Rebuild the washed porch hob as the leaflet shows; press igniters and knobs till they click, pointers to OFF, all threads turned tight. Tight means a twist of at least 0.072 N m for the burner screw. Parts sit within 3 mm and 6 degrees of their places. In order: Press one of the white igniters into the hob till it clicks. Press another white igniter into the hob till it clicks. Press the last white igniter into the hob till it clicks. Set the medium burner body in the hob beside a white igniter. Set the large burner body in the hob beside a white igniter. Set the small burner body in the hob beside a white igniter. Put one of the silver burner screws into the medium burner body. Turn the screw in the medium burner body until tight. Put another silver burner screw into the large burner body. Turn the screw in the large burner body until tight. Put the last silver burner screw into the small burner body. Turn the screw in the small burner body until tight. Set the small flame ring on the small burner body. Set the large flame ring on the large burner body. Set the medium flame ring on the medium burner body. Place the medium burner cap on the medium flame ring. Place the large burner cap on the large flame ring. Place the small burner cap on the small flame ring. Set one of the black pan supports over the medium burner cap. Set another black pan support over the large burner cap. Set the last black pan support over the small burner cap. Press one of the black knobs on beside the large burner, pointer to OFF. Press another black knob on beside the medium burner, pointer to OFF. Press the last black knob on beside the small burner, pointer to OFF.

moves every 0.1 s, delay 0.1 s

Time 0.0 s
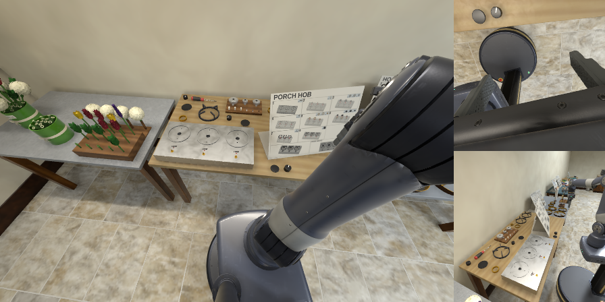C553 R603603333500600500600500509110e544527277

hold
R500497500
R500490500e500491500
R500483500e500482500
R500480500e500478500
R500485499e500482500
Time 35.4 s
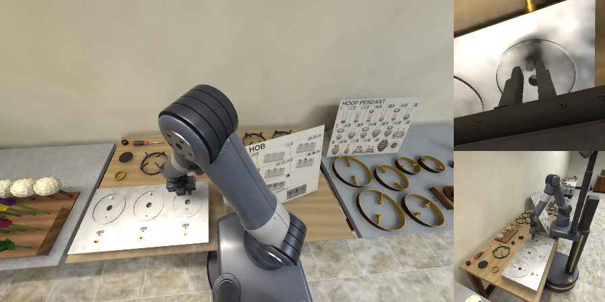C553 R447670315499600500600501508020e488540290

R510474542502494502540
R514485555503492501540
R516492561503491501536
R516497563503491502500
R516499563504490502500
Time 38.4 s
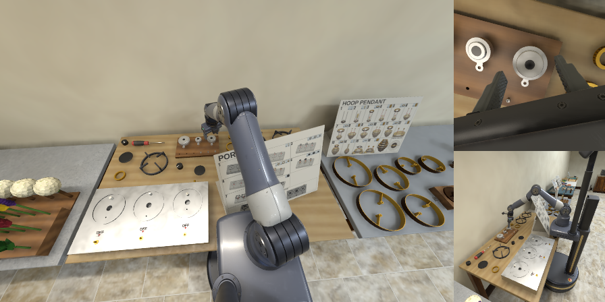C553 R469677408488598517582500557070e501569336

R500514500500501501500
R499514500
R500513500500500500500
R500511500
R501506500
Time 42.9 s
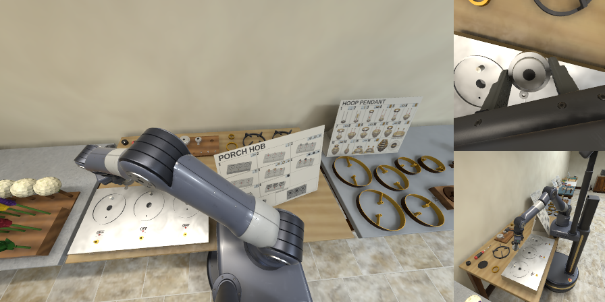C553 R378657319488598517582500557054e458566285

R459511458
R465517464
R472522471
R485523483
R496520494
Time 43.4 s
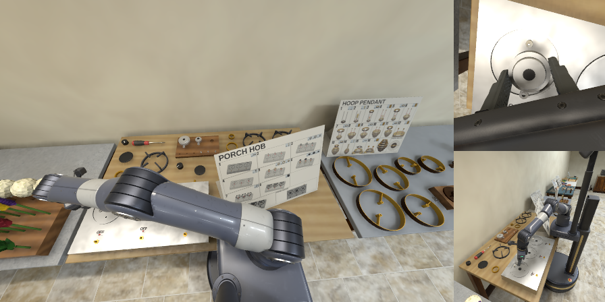C553 R360666299488598517582500557054e446584277

R501510500
R501503501
hold
hold
hold
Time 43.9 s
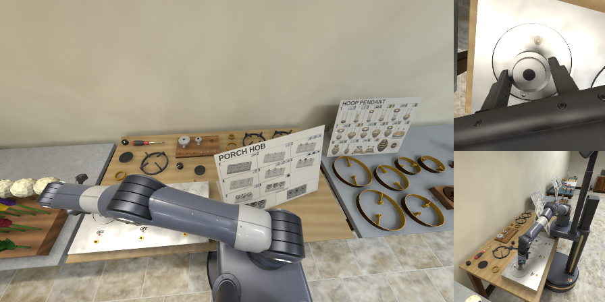C553 R359670299488598516582501557054e446586277

hold
hold
R502498501
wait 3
R501503498501501500500
R501507497
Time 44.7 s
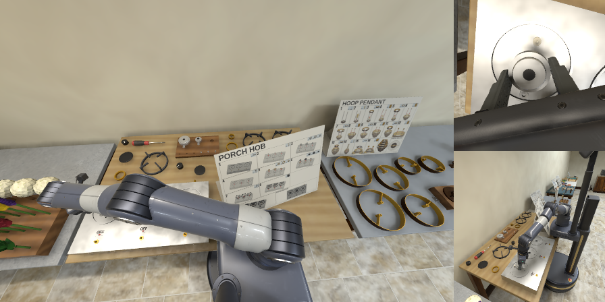C553 R359671299488598517583500556054e446586277

R501508498
R502507500
R502507500
R501509500
R501510500
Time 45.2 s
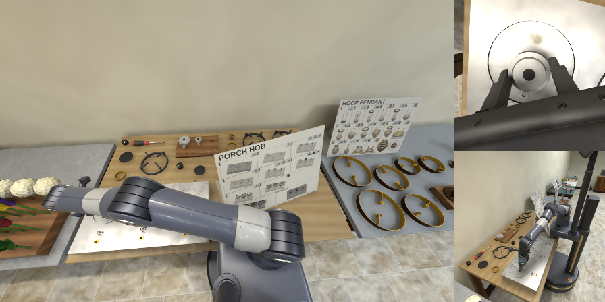C553 R359675298488598517583500556054e445588277

R501508500
R501503500
hold
hold
R502501500500500500510
hold
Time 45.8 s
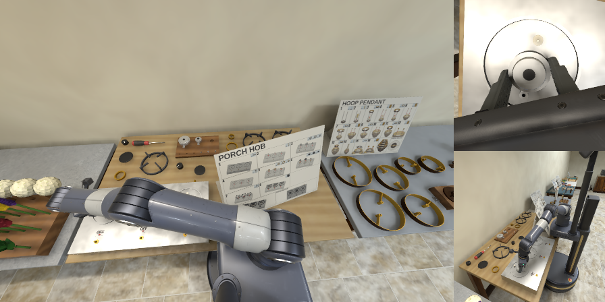C553 R359678298488598517583501556055e444590277

R501500500
hold
R501493500
R501483500
R502472502
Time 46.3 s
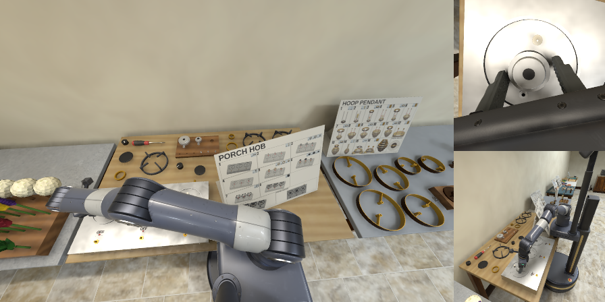C553 R359675298488598517583500556064e445588277

R505465507
R513466519500500500523
R524473535
R532482547
R534489553
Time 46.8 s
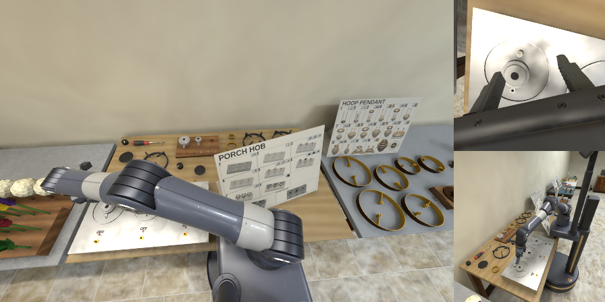C553 R368660313488598517583500556086e452573284

R535494554
R535496554
R536497555
R536499555
R535500553
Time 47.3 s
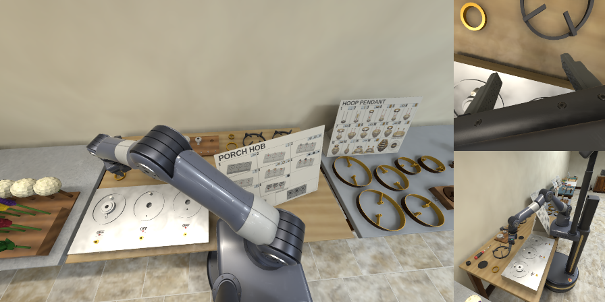C553 R387658342488598517583501556087e463566298

R536501554
R536502553
R535503554
R535504554500499500500
R536506554
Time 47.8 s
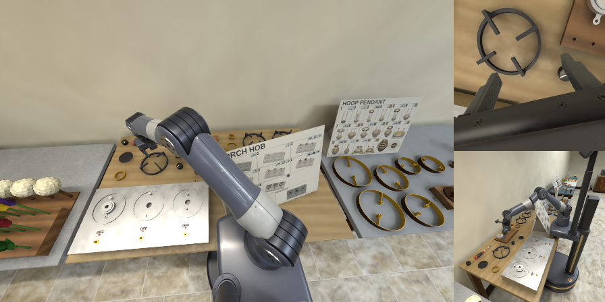C553 R406660373488598517582500557087e472568314

R535508553
R535511553
R533517550
R529525544
R521527530
